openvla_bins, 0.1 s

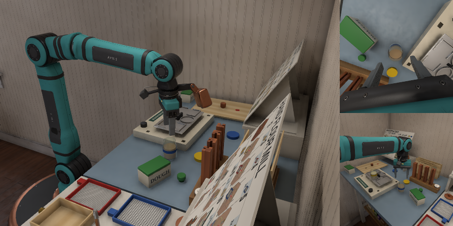R -2 50 1008, 2 90 44, -26 -42 87, 69. Base. Camera 616, -2 -90 -44

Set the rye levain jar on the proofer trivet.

128 129 128 128 128 128 161 128 128 128
